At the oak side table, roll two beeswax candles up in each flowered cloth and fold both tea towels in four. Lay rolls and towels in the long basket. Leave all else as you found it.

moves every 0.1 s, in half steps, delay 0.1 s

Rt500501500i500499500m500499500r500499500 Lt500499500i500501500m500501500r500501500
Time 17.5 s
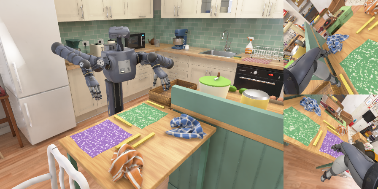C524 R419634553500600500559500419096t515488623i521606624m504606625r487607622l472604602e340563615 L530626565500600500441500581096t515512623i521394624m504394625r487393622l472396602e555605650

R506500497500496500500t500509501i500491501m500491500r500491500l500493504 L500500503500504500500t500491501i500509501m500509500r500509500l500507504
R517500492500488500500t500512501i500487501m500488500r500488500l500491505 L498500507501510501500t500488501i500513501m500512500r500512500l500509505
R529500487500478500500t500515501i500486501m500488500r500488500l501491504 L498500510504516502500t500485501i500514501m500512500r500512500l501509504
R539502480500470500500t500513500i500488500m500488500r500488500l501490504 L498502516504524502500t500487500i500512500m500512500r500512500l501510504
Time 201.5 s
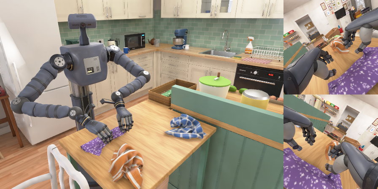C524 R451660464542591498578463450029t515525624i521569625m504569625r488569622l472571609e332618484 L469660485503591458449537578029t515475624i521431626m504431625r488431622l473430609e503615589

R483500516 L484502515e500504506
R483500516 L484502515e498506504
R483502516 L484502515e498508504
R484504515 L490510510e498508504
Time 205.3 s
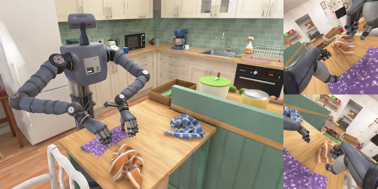C524 R451651449530595497581473448028t515525624i521569625m504569625r488569622l472571609e337607476 L476662478503591459448536577078t515500624i521406625m504407626r488408622l472405607e502612586

R462474437497504514500 L460460510520484501500
R462480434497504511500 L446470510524482502500
R462484434494504508500 L439486508524482502500e456484442
R465490440494504508500 L436498502523484503500e451486442
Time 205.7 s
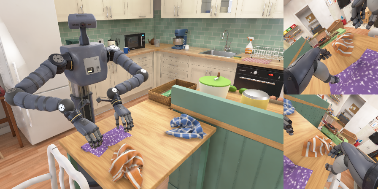C524 R441645433519598494582481445028t515525624i521569625m504569625r488569622l472571609e335600474 L466654481506597475438523575081t515501624i521406625m504405625r488405622l472405607e495608575

R470492445494504505500 L438506498520486503500e445498447
R477496458496504504500 L438512495518488505500
R484498471497502503500 L439514497517490506500
R491498484 L448520500515494508500
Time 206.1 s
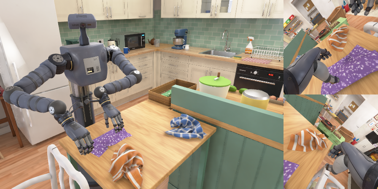C524 R435644422515598491581483444028t515525624i521569625m504569625r488569622l472571609e335598474 L452656481505599491430510570081t515501624i521406625m504405625r488405622l472405607e483608565

L459526503513496507500
L476526504508498506500
L489522502504500504500
L494514503
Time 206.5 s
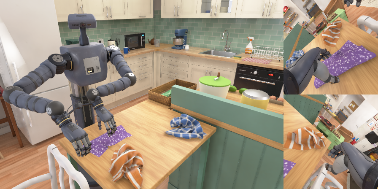C524 R434643420515598490581482444028t515525624i521569625m504569625r488569622l472571609e335598474 L444661482501600499427501569081t515501624i521406625m504405625r488405622l472405607e477611563

R501500501
hold
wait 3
L503498500
R500500500
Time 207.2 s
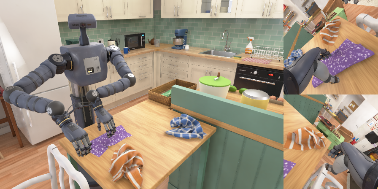C524 R434644421514598490581483444028t515525624i521569625m504569625r488569622l472571609e335598473 L443662482500600499428501569081t515501624i521406625m504405625r488405622l472405607e477611563

L501500501
hold
hold
hold
L499510501
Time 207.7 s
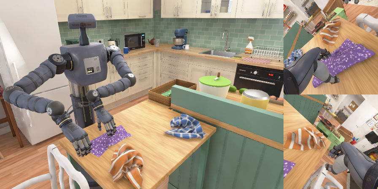C524 R434644420515598490581483444028t515525624i521569625m504569625r488569622l472571609e335598473 L444662482500600499428501569081t515501624i521406625m504405625r488405622l472405607e477611563

L499518501
L499522501
L497522500501502501500
L497522500e497502500
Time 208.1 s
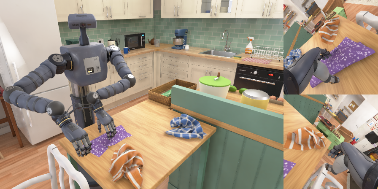C524 R434644421515598490581483444028t515525624i521569625m504569625r488569622l472571609e335598473 L443667483500600500428500569081t515501624i521406625m504405625r488405622l472405607e476613564

L499520501
L500512500
hold
hold
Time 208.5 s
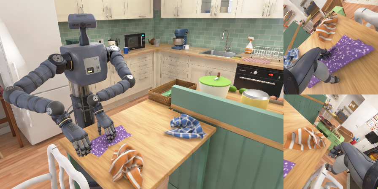C524 R434644420515598490581483444028t515525624i521569625m504569625r488569622l472571609e335598473 L443670483500600500428500570081t515501624i521406625m504405625r488405622l472405607e475614564

Lt500496500i500506500m500504500r500503500l500504501
Lt500488500i500514500m500512500r500511500l500511502
Lt500488500i500514500m500512500l500512502
Lt500489500i500513500m500512500r500511499l500511500
Lt500490500i500512500m500512500r500512499l500511500
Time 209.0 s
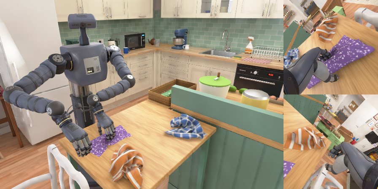C524 R434644420515598490581483444028t515525624i521569625m504569625r488569622l472571609e335598473 L443670483500600500428500570057t515490624i521419625m504417625r488415622l473417610e476614564

Lt500490500i500510500m500512500r500512500l500509500
Lt500490500i500505500m500505500r500506500l500504500
Lt500501500i500505500m500505500r500505500l500502500
Lt500495499m500503499r500506500l500504500
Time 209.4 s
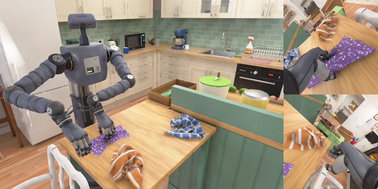C524 R434644420515598490581483444028t515525624i521569625m504569625r488569622l472571609e335598473 L443670483500600500428500569045t515486625i521426626m504426626r488427622l473427609e476614564

Lt501488498i499507499m500505499r500507500l500505500
Lt501482497i499508498m500505498
Lt501482497i499509498l500502500
Lt500483497m500505499r500505499l500502500
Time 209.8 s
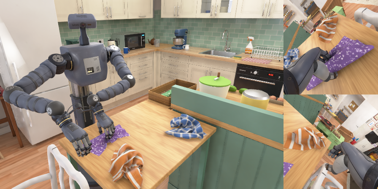C524 R434644420515598490581483444028t515525624i521569625m504569625r488569622l472571609e335598473 L443670483500600500428500570041t516485624i521428625m504429625r487430622l473431609e476614564

hold
hold
Lr501503499
hold
L501492501
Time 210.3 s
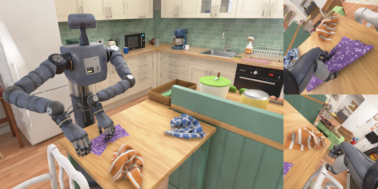C524 R434644420515598490581483444028t515525624i521569625m504569625r488569622l472571609e335598473 L443670483500600500428500570041t517485624i520428625m504429625r488431622l473433609e476614564

L501486501
L500478500500498500500
L499472501i500509499
L500470503
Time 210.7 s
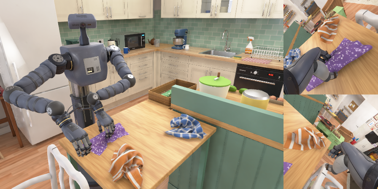C524 R434644420514598490581483444028t515525624i521569625m504569625r488569622l472571609e335598473 L443666483500600500428500569041t517485624i520428625m504429625r488431622l473433609e476612563

L503472503
L503472506t500483498i500510498m500505499l500501500
L503472509
L503472509
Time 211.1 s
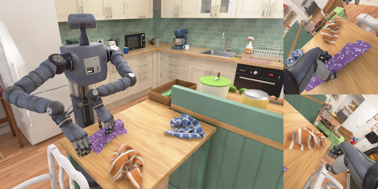C524 R434644420515598490581483444028t515525624i521569625m504569625r488569622l472571609e335598473 L444659484500600500428500569041t517485625i521429626m504430626r488431622l473434609e478610563

L504474510t500482497i500510498m500506499l500501500
L505476511
L508476514t500481497
L507476516i500511498m501506498e517486503
